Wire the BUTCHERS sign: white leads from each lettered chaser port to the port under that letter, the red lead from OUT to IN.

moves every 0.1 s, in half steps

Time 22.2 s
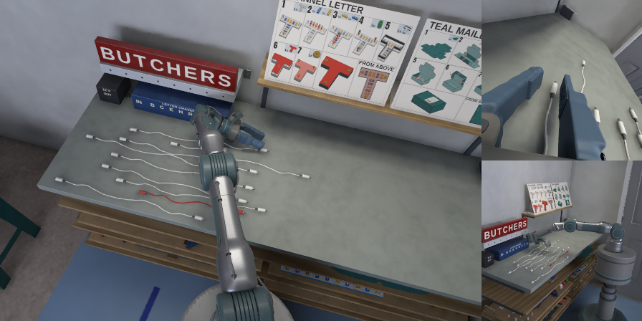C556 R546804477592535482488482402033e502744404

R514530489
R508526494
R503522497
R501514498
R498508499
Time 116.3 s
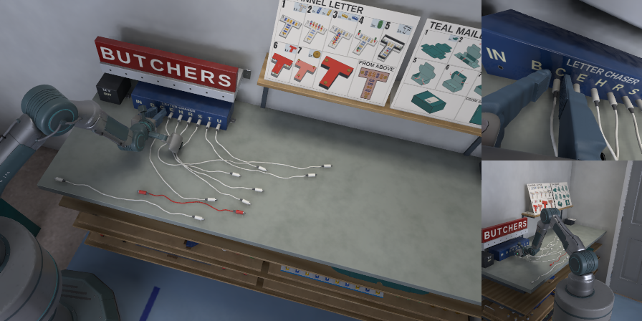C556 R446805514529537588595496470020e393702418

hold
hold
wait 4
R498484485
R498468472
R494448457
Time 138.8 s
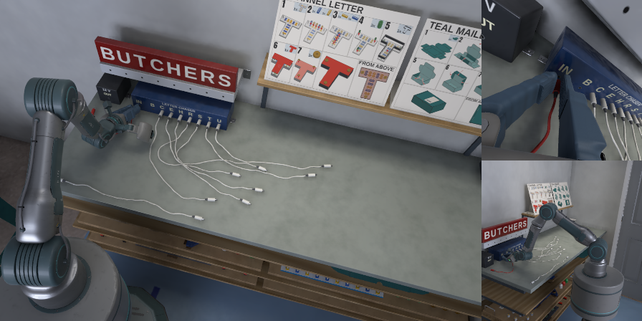C556 R419804518536535586592469474010e395695421

R503502509
R502502509
R502500507
R502500509
R503500511
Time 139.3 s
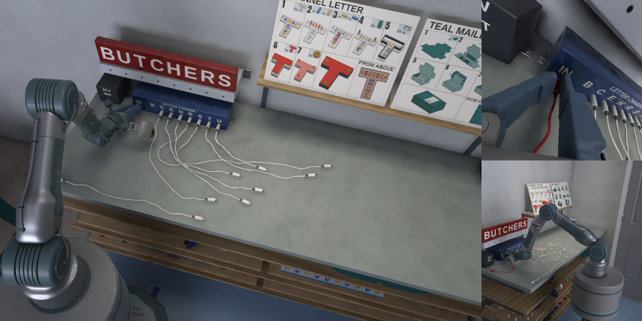C556 R420804519536536586592469474010e395696421

R504500516
R503498518
R503498520
R501498519
hold
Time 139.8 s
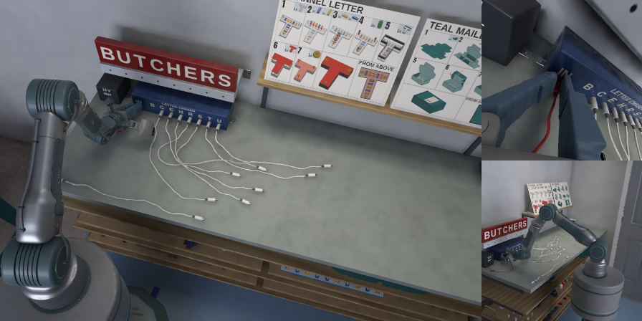C556 R421804521537536586591469474010e396697422

R500498515
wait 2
R498498506
R496498499502498501510
R497498497502498501509
hold
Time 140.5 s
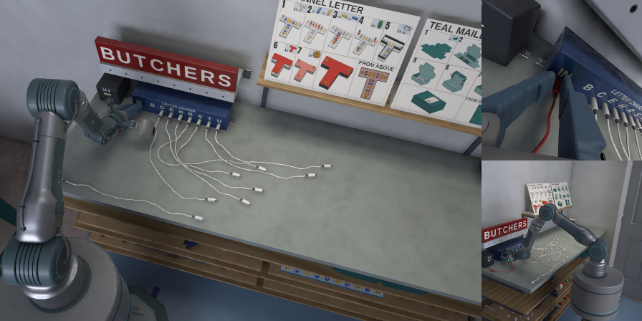C556 R421804521536536586592469474019e396696422

hold
hold
hold
R494490486
R489478474
R480464455500496500500
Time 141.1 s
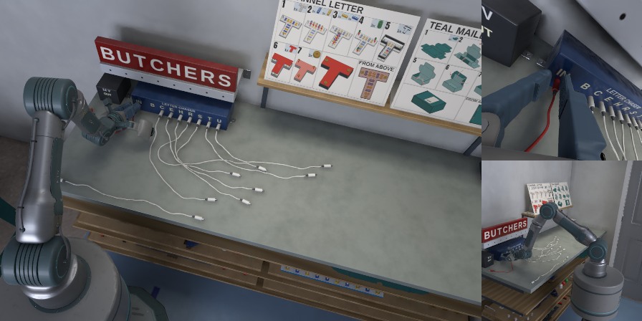C556 R419801518536536586592469475019e395694420

R472458440500488500500
R461458420499472502500
R451464404499460504503
R444472394498450506500
R438480392498444506504
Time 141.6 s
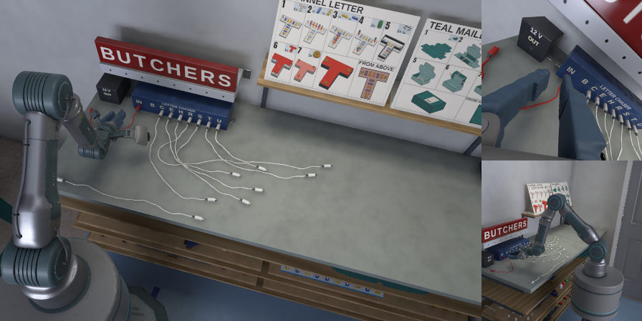C556 R408792496508537592596471503024e399679409

R437488394498442508500
R437492396498442508500
R439496396498442506500
R439498396498442506504
R439502396498440506500
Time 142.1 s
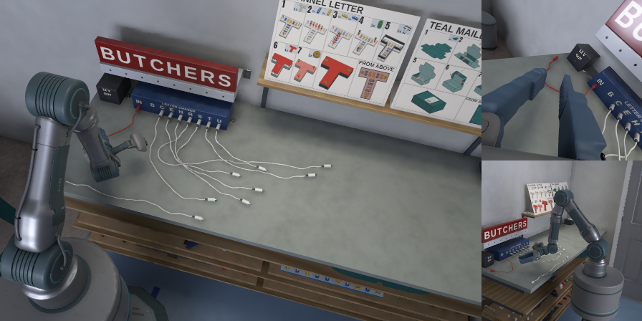C556 R392790471463538585584476548027e411673401

R437504396498440508500
R437508396498442508500
R434512393498442508504
R431520394498442506500
R431528396498444506500
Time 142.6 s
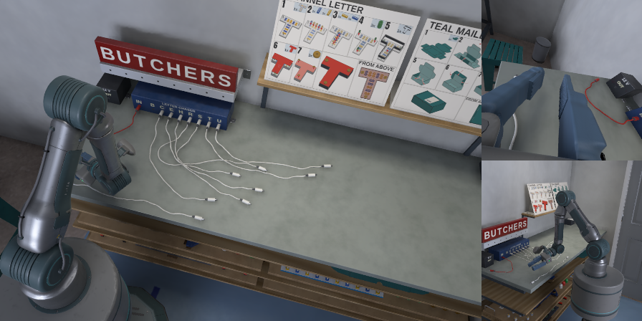C556 R376793445426537556553481582031e421675400

R432538411498450506500
R441544432498460506503
R453546461499472504500
R464542481499482502500
R481528492
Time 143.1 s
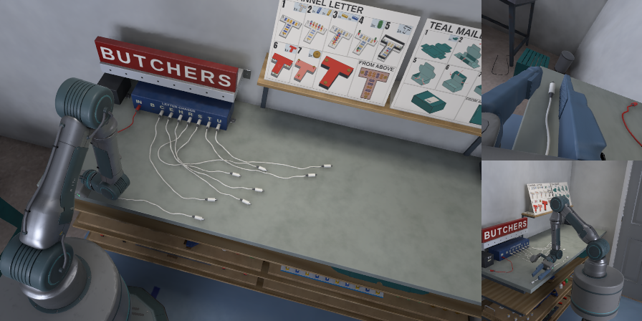C556 R365802434413535536531483593034e421685410

R493512496
hold
hold
hold
R490516505500504500485
R482528511500508500500
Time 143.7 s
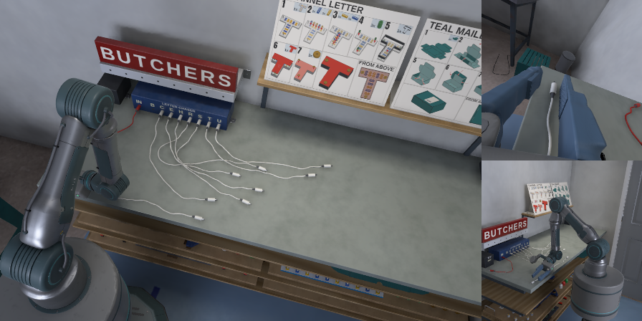C556 R364804434413535535531483593034e420687412

R483534509
R491528503501504498500
R496522501
R498516499
hold
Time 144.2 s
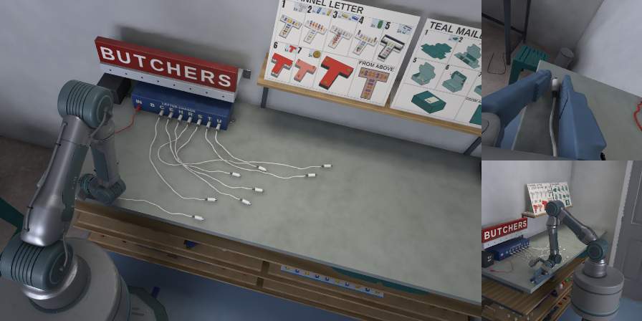C556 R361810436415535538534482592019e418694417

R501506498500500500500
R501506498500500500481
hold
hold
hold
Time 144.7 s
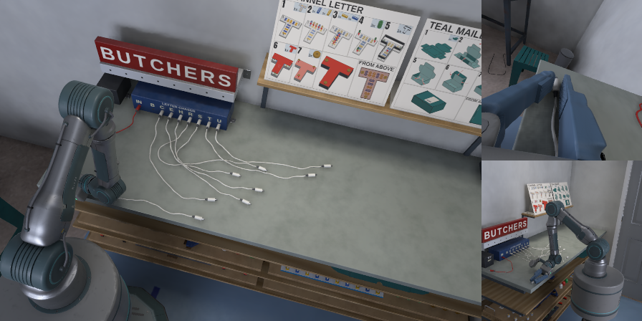C556 R361811436414535538534483592014e418694417

hold
hold
hold
hold
R508478500500502500500
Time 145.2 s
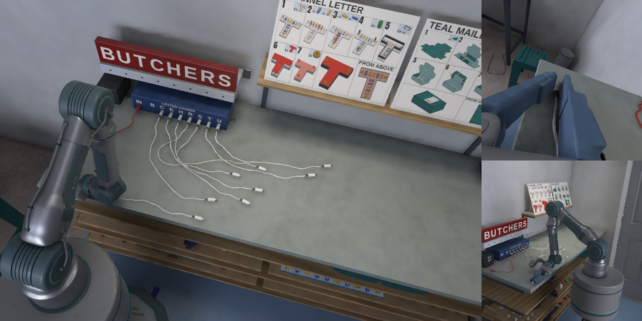C556 R361811436414535538534483592010e418694417

R521454508500508500500
R546434528501522498500
R571436550500540500500
R589448572500552500500
R598468583500558500500
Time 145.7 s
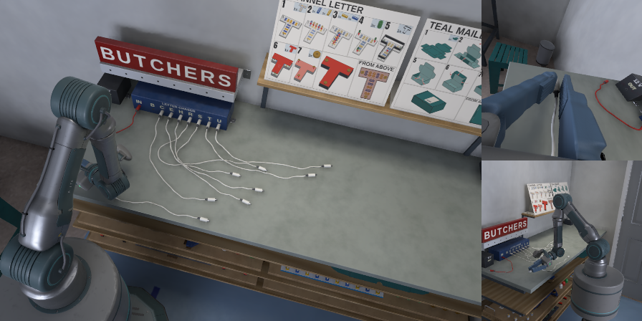C556 R376796447429536560559483579010e421680406

R599486590501560498500
R597496587502562499500
R594504586501562498500
R592508585500564500500
R590512585500564500500
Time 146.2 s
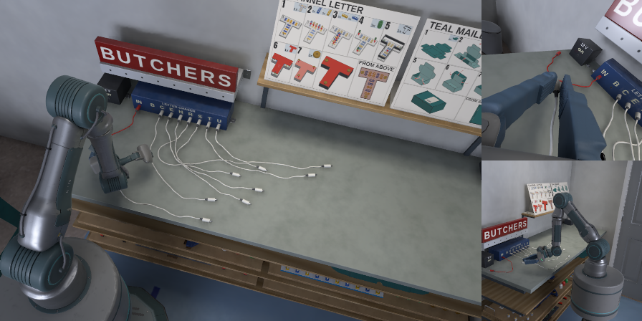C556 R400796469468535588590484539010e420678405

R588516584501562498500
R587518586501562498500
R586520590499562498500
R583524593499564498500
R578524596499562498500
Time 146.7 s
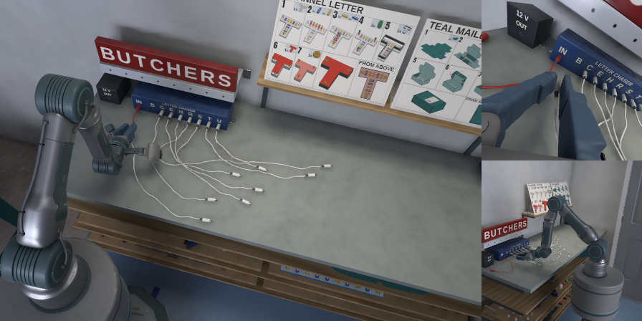C556 R422800492517535592598483489010e409684412

R565526592500554500500
R552524584500546500500
R536522569500532500500
R522518554498520499500
R510512530
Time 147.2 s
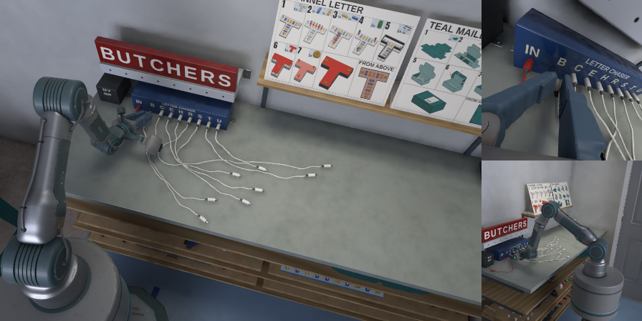C556 R433804510543536583590483460010e402693419

R501506511500504500500
hold
hold
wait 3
R507500504498500499500
R512498510
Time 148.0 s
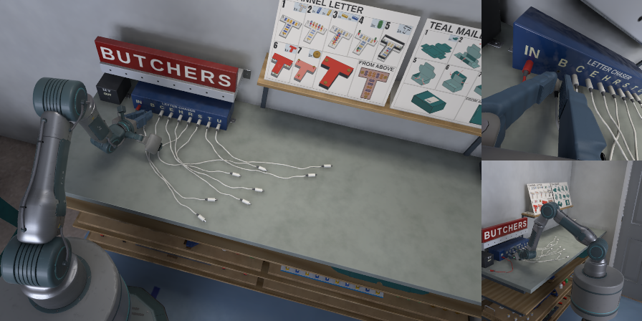C556 R433805511544536582590483460010e401694420

R513498514498500501500
R506498514
R503500511
R502502509
R502500507
